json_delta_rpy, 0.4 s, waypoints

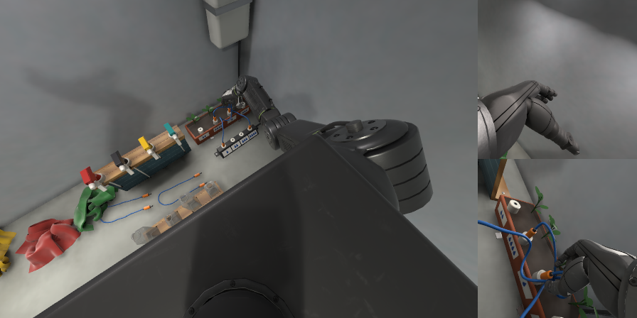R 622 -323 133, 6 -9 -99, 83 56 0, 18, tips 13 18 105, 13 61 105, 6 36 62, -9 34 57, -19 34 49. L 435 281 710, 77 -56 -31, -60 -80 -3, 81, tips 13 10 103, 18 -89 104, 3 -89 105, -11 -90 102, -24 -88 86. Base. Head -34 66. Camera 103 -33 783, 34 -23 -91, -56 -83 0

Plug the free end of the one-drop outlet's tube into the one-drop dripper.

{"right": {"position": {"x": -3.6, "y": 4.7, "z": 4.3}, "grip": 0.24, "thumb": {"thumb_x": 0.2, "thumb_y": -0.5, "thumb_z": 0.0}, "index": {"index_x": 0.0, "index_y": 0.2, "index_z": 0.4}, "middle": {"middle_x": -1.1, "middle_y": 0.5, "middle_z": 1.8}, "ring": {"ring_x": 1.0, "ring_y": 0.0, "ring_z": -0.9}, "little": {"little_x": 1.0, "little_y": -1.1, "little_z": 1.5}}, "left": {"position": {"x": 0.8, "y": 0.1, "z": -0.5}, "rotation": {"roll": 0.0, "pitch": -0.1, "yaw": 0.0}}, "base": {"forward": 0.1, "left": 0.0, "turn_left": 0.0}}
